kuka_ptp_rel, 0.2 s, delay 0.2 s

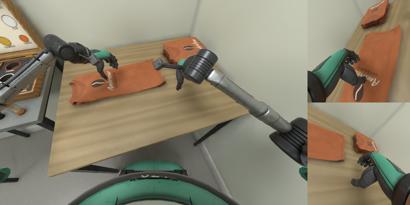R joints 44 38 -49 127 -164 96 -116, 478 -106 99, 11 2 -99, 98 -14 11, 58, tips 15 10 124, 21 83 125, 4 83 125, -12 84 122, -28 86 109. L joints 42 54 -36 109 56 -61 12, 548 205 86, 7 -5 -100, -89 45 -9, 58, tips 15 -10 124, 21 -83 125, 4 -84 125, -12 -84 122, -28 -86 109. Torso joints 235. Base. Head 0 50. Camera 133 0 471, 53 0 -85, 0 -100 0

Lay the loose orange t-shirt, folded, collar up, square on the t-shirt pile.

R: PTP_REL {A1 5.07, A2 -6.28, A3 -5.94, A4 -5.17, A5 -0.05, A6 3.34, A7 7.08}
R: GRIP(58.2)
L: PTP_REL {A1 4.20, A2 -4.08, A3 -1.07, A4 -9.54, A5 6.65, A6 -2.39, A7 -13.24}
L: GRIP(58.4)
